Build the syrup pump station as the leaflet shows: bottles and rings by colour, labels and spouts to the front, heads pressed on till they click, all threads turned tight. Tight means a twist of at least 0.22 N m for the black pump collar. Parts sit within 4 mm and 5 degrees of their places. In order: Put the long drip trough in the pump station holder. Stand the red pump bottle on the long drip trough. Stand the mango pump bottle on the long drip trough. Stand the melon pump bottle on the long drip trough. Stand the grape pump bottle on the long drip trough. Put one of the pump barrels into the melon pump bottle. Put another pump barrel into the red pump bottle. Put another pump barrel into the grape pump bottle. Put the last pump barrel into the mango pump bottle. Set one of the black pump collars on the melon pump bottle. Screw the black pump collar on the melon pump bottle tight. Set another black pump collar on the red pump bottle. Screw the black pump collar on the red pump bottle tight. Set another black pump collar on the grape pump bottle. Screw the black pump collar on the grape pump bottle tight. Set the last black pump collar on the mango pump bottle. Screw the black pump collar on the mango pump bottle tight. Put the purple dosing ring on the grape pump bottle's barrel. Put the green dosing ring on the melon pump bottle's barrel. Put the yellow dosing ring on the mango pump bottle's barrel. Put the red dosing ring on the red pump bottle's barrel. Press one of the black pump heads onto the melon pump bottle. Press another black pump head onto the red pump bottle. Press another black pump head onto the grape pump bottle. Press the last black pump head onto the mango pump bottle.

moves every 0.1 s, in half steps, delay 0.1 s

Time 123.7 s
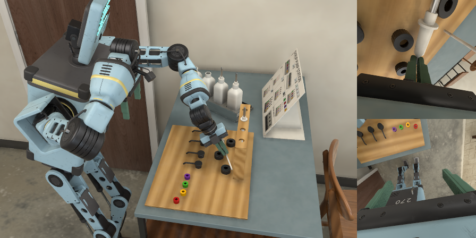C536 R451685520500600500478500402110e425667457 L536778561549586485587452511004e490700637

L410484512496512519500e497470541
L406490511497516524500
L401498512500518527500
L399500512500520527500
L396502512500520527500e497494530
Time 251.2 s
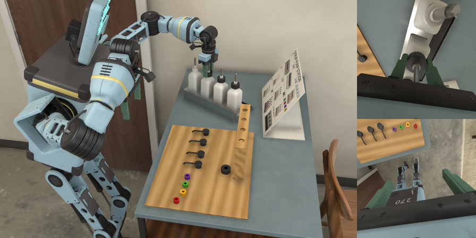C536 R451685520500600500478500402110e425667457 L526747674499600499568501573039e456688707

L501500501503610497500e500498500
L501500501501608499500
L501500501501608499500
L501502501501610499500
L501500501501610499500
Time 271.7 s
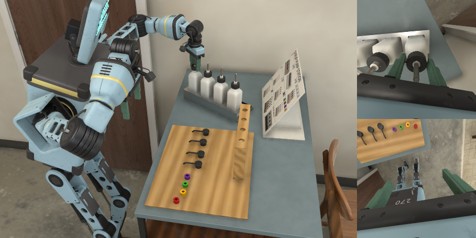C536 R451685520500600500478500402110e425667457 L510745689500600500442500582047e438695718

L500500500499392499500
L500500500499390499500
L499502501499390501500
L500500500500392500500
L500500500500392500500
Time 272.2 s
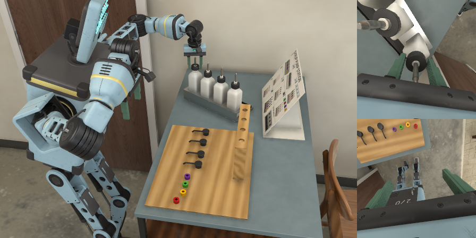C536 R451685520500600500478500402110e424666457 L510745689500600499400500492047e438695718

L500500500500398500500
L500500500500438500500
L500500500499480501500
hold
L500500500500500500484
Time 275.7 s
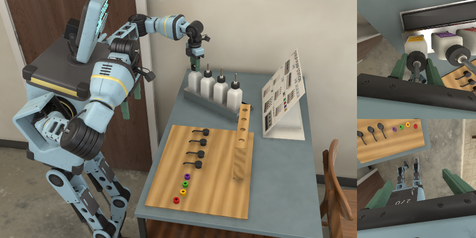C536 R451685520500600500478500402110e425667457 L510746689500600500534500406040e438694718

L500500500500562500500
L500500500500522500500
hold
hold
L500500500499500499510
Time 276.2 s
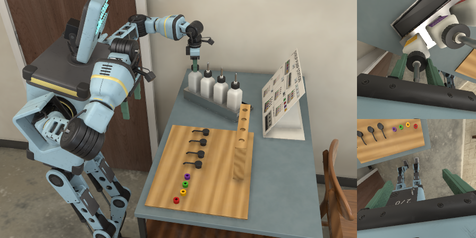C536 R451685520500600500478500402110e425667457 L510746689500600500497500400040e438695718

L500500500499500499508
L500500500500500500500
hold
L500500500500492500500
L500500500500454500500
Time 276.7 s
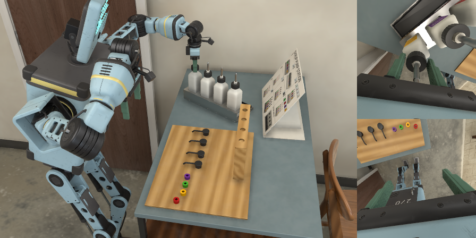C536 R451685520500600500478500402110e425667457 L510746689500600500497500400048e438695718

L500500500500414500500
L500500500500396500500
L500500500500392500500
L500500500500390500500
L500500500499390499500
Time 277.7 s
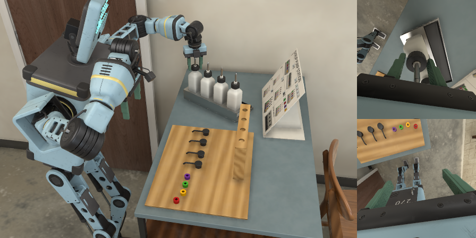C536 R451685520500600500478500402110e425667457 L510746689500600501595500530048e438696718

L501500499499392499500
L500502500499392501500
L500500500500390500500
L500500500500390500500
L500500500500392500500
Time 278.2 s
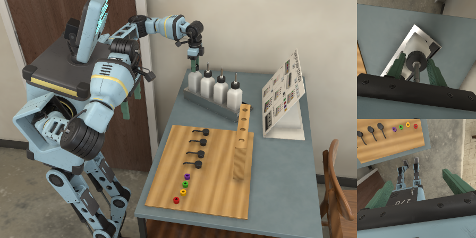C536 R451685520500600500478500402110e425667457 L510746689500600500522500597048e438696718

L500498500500392500500e500494503
L500500500500390500500
L500498500499390499500
L500502500500392500500
L500500500500392500500
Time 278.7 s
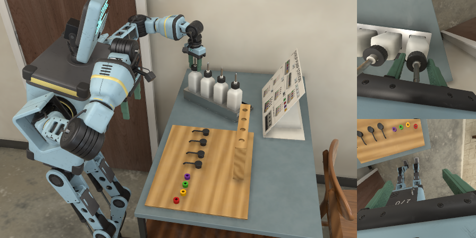C536 R451685520500600500478500402110e425667457 L510746689500600500427500568048e438695718

L500500500500392500500
L500500500500390500500
L500500500500390500500
L500500500499392499500
L500500500499400499500e499496501
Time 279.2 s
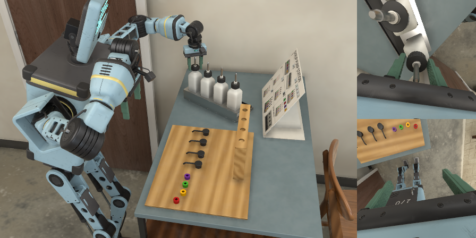C536 R451685520500600500478500402110e425667457 L510746689500600500404500471048e438696718

L500500500499438501500
L500500500500478500500
hold
L500498500500500500483
hold
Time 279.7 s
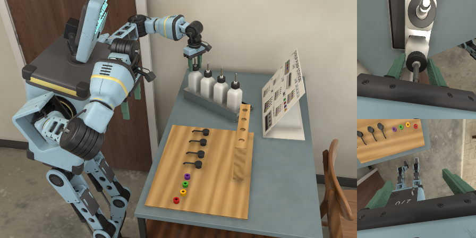C536 R451685520500600500478500402110e425667457 L510746689500600500422500437048e438695718

hold
hold
L500500500500508500500
L500500500500548500500
L500500500500588500500
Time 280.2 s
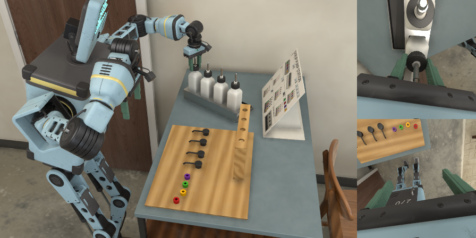C536 R451685520500600500478500402110e425666457 L510746689500600500418500443040e438695718

L500500500500606500500
L500500500500608500500
L500500500500608500500
L500500500501608499500
L500500500501610499500e501494501
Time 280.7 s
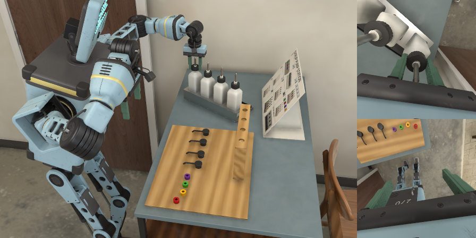C536 R451685520500600500478500402110e425666457 L510746689500600499408500539040e438696718

L500500500503610500500
L500500500503608500500
L500502500500608500500
L501502501500610500500
L500500500501610499500
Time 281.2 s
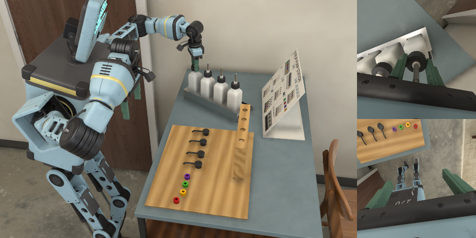C536 R451685520500600500478500402110e424666457 L510746689499600500487500599040e438695718

L500500500501608499500
L501500501501608499500
L501500501500610500500
L501500501501610499500
Re501500499 L500502500501608499500e499494501
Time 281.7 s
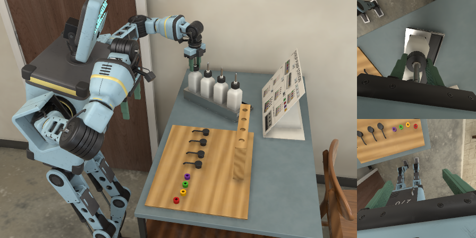C536 R451685520500600500478500402110e424666457 L510746689499600500579501561040e438696718

L501500501501610499500
L503500500501610499500
L503500500500608500500
L501500499500608500500
L500500500500610497500
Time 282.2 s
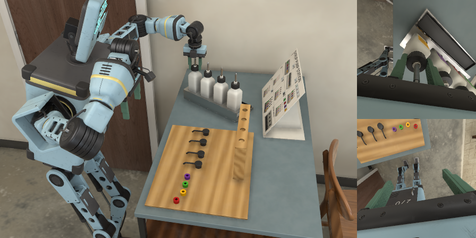C536 R451685520500600500478500402110e424666457 L510746689499600500593501463040e439695718

L500500500499610499500
L501500499499608499500
L501500499500610500500
L501500499500602500500
L501500499500562500500
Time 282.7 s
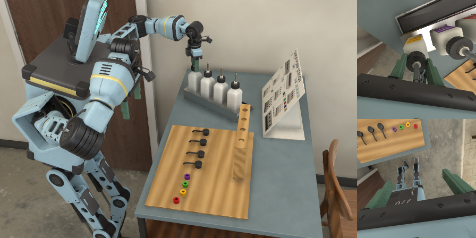C536 R451684520500600500478500402110e424666457 L510746689500600500515500401040e438696718

L500500500499522499500
hold
hold
L501500499500500500510
L501500499500500500508
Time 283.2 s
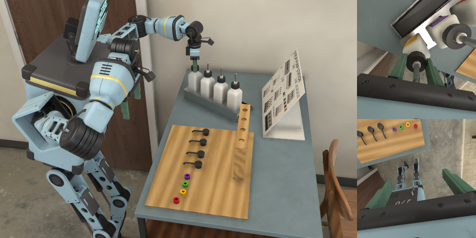C536 R451684520500600500478500402110e424666457 L510746689500600500496500400040e438696718

hold
hold
L499500501500492500500
L500500500500454500500
L500500500499412499500
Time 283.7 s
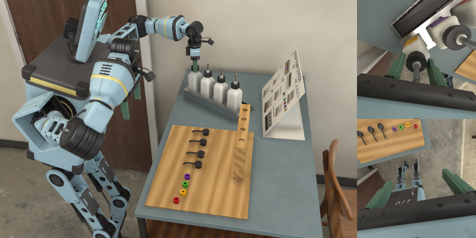C536 R451685520500600500478500402110e424666457 L510746689500600500504500400048e438696718

L500500500499394499500
L500500500500392500500
L500500500500390500500
L500500500499390499500
L500500500499392499500
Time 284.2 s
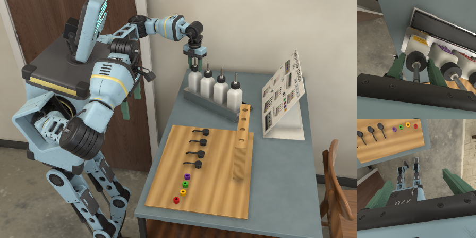C536 R451685520500600500478500402110e424666457 L510746689500600500587500450048e438696718

L500500500500392500500
L500500500499390501500
L500500500499392499500
L500500500500392500500
L500500500500390500500e501494501
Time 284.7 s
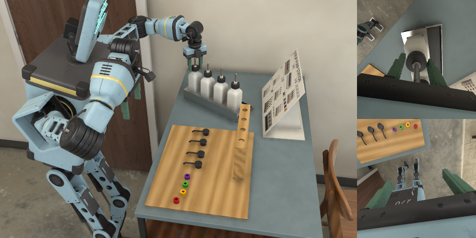C536 R451685520500600500478500402110e424666457 L510746689500600500587500549048e438697718

L500500500499390499500
L500498500499392499500
L499502499500392500500
L500500500500390500500
L500500500500392500500
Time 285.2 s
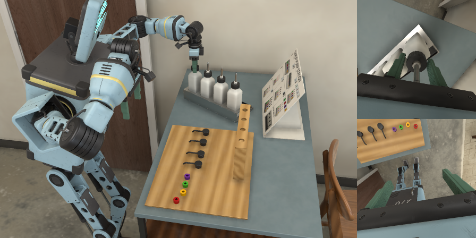C536 R451685520500600500478500402110e424666457 L510746689500600500502500600048e438696718

L500500500500392500500
L500500500500390500500
L500500500499390499500
L500500500499392499500
L500500500500392500500
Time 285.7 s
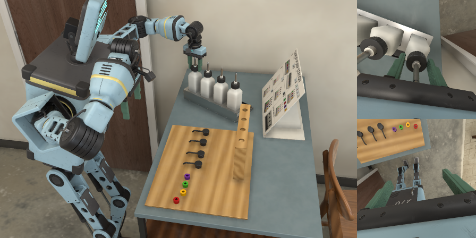C536 R451685520500600500478500402110e424666457 L510746689500600500414500552048e438697718

L500500500499392501500e501492501
L501500499499392501500
L501498499500390500500
L499504501500398500500
L499500501499438499500
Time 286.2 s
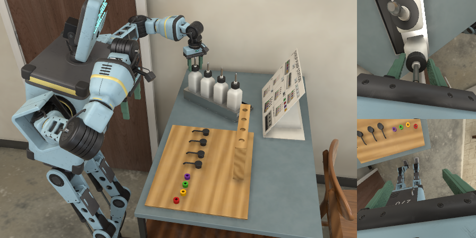C536 R451685520500600500478500402110e424666457 L510746688500600500412500453048e438696718

L500500500500478500500
hold
L500500500500502500483
hold
L500500500500500500500
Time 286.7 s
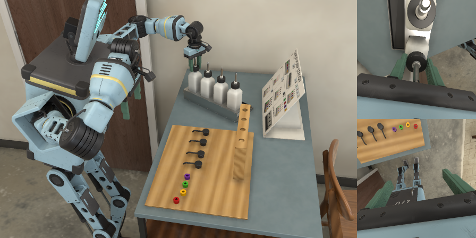C536 R451685520500600500478500402110e424666457 L510746689500600500422500438040e438696718

hold
L500500500500508500500
L500500500500546500500
L500500500500588500500
L500500500500606500500
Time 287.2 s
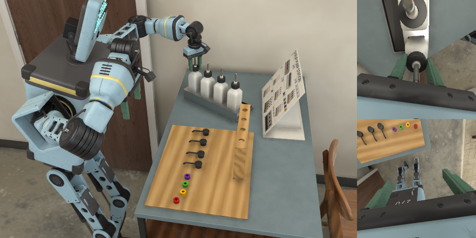C536 R451685520500600500478500402110e424666457 L510746689500600500409500459040e438696718

L500500500500608500500
L500500500503608500500
L500500500503610500500
L500500500500610500500
L500500500500608500500
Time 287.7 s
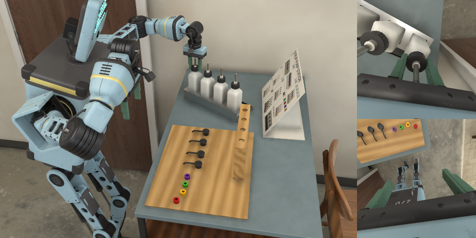C536 R451685520500600500478500402110e424666457 L510746688500600500418500558040e438696718

L500500500500608500500
L500500500500610500500e500494503
L500500500501608499500
L500500500501608499500
L500500500500610500500
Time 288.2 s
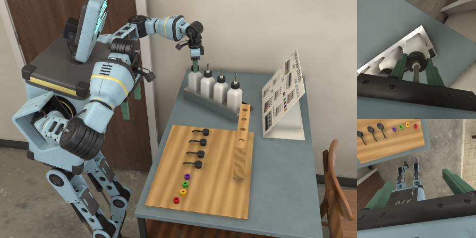C536 R451685520500600500478500402110e424667457 L510747688500600500508500600040e438696718

L501500501500610500500
L501500501503608500500
L500500500501610499500
L501500501501610499500
L501500501501608499500
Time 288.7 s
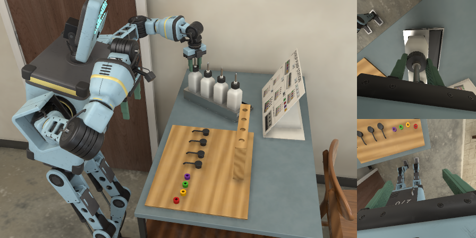C536 R451685520500600500478500402110e424666457 L510747688500600500590500543040e438696718

L501500501501608499500
L501500501501610499500
L501500499501610499500e501496501
L501500499501610499500
L501500499500610500500
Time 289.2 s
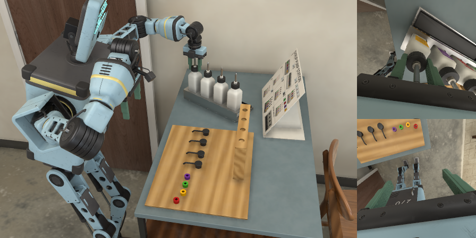C536 R451685520500600500478500402110e424666457 L510747689500600500583500444040e438696718

L501500499500608500500
L500500500500608500500
L500500500500602500510
L500500500499564499508
hold
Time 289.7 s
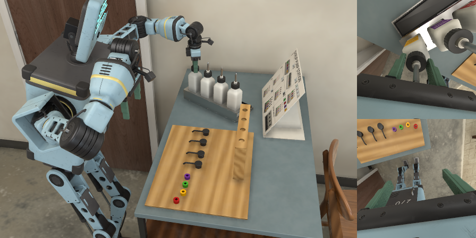C536 R451684520500600500478500402110e424666457 L510747689500600500500500400049e438697718

hold
L500500500501492501500
L500500500501454501500
L500500500500412500500
L500500500499394499500e497496503
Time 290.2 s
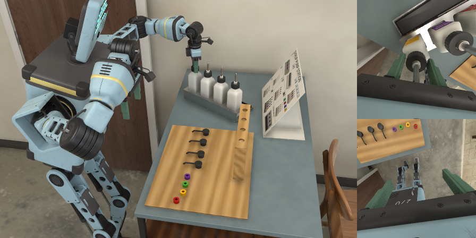C536 R451685520500600500478500402110e424666457 L510747689500600500521500402048e438697718

L500500500499392499500
L500500500499392499500
L500502500499390501500
L500500500499390501500
L500500500500392500500
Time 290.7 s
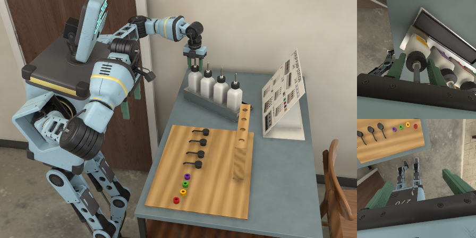C536 R451685520500600500478500402110e424666457 L510747689500600500595500468048e438696718

L500500500500392500500
L500500500499392499500
L500500500499390499500e497494503
L500500500500390500500
L500498500500390500500
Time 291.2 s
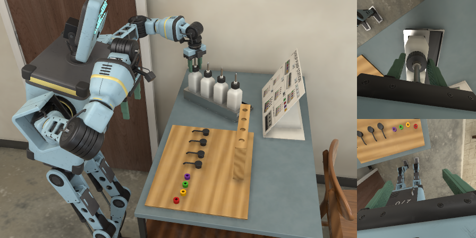C536 R451684520500600500478500402110e424666457 L510747689500600500575500566048e438696718

L500502500500392500500
L500500500500392500500
L500500500500392500500
L500500500500390500500
L500500500500390500500
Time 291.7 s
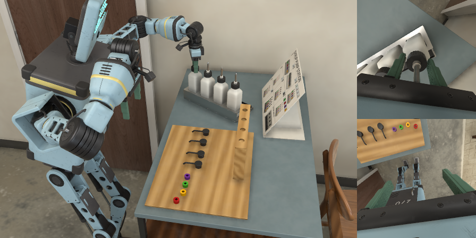C536 R451685520500600500478500402110e424666457 L510747689500600500481500598048e438696718

L500500500500392500500
L500500500499400499500
L500500500500438500500
L500500500500478500500
hold
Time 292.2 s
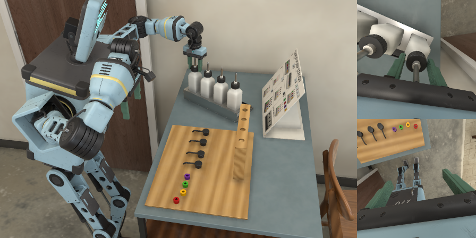C536 R451684520500600500478500402110e424666457 L510747689500600500416500555048e438697718

L500500500500500500483
hold
hold
hold
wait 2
L500500500500542500500
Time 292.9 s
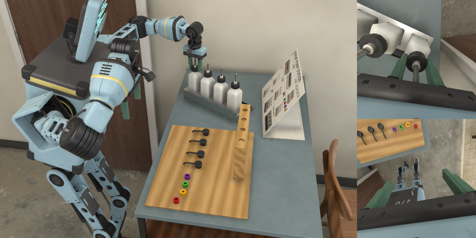C536 R451685520500600500478500402110e424666457 L510747689500600500416500554040e438697718

L500500500500584500500
L500500500500596500500
L500500500500596500500
L500500500500596500500
L500500500500598500500
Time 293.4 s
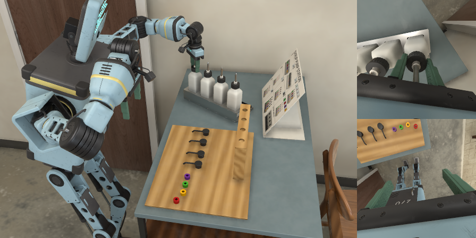C536 R451685520500600500478500402110e424666457 L510747689500600500469500595040e438697718

L500500500501598499500
L500500500501596499500
L500500500501596499500
L501500501501596499500
L501500501500596500500
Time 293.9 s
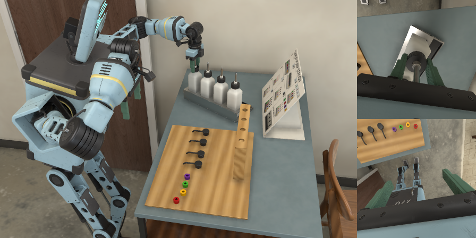C536 R451685520500600500478500402110e424666457 L510747688500600500557500582040e438697718

L501500501501598499500
L500500500501598499500
L501498501501596499500
L503498500501596499500e501492501
L501500499501598499500
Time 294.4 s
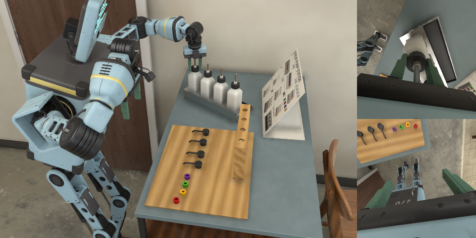C536 R451685520500600500478500402110e424666457 L510747689500600500600500504040e438698718

L501498499501598499500
L500500500501592499500
L500500500500558500500
L500500500500522500500
hold
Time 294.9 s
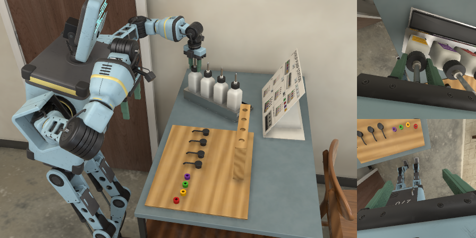C536 R451685520500600500478500402110e424666457 L510747689500600500573500432040e438697718

hold
L500500500500548500500
L500500500500594500500
L501500499500610500500
L501500499500606500500
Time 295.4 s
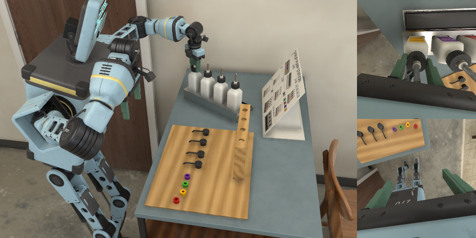C536 R451685520500600500478500402110e424666457 L510747689500600500545500411040e438697718

L500500500500566500500
hold
L500500500500508500500
hold
hold
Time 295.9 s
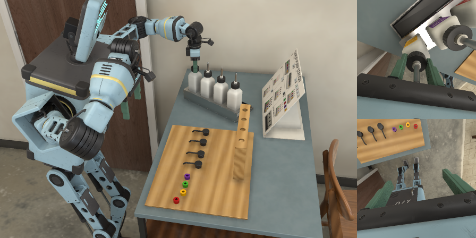C536 R451685520500600500478500402110e424666457 L510747689500600500498500400040e438697718

L499500499500496500500
L499500499500488500510
L500500500500490500500
hold
hold
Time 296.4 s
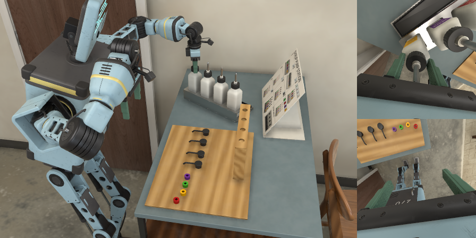C536 R451685520500600500478500402110e424666457 L510747688501600500503500400050e438697718

L500498500
L500484500
L500464500
L500438500
L499416499
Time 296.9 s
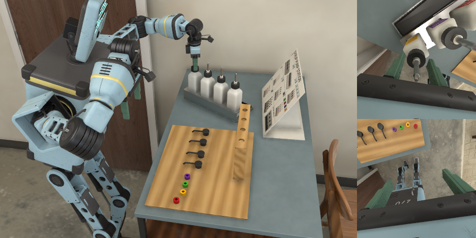C536 R451685520500600500478500402110e424666457 L510742689500600500503500400050e438697718

L498412493500498500500
L499422483500496500492e522476491
L498448455501494501500e526480486
L497474427500488500500e531488485
L497502407500486500500
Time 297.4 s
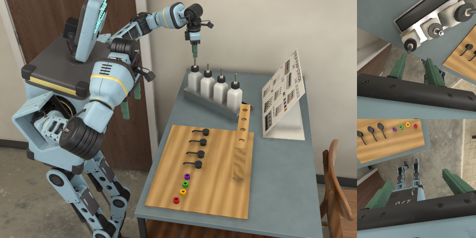C536 R451684520500600500478500402110e424666457 L509722681501600500507500400042e443692715

L496516401500486500500
L495526400500486500500
L495532403499486499500
L494536404497486500500
L494540404499486501500
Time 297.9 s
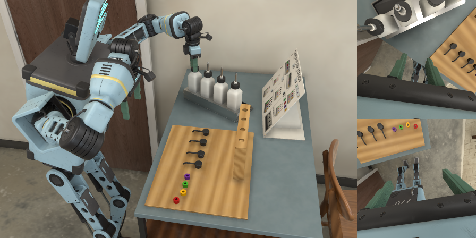C536 R451684520500600500478500402110e425666457 L507728654501600500521500402042e453692709

L494542404499486501500e548500460
L495542405500486500500e548500457
L494538407499486499500e549504453
L492542405499486501500e552510447
L494538404499486499500
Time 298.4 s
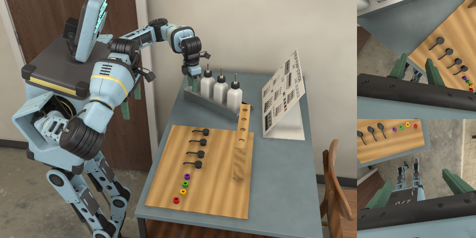C536 R451685520499600500478500402110e424666457 L504740628500600501534500406042e467693697

L496538404499486499500
L494540404499488501500
L494540404500488500500
L494540404499486499500
L494538404499486499500e534514422
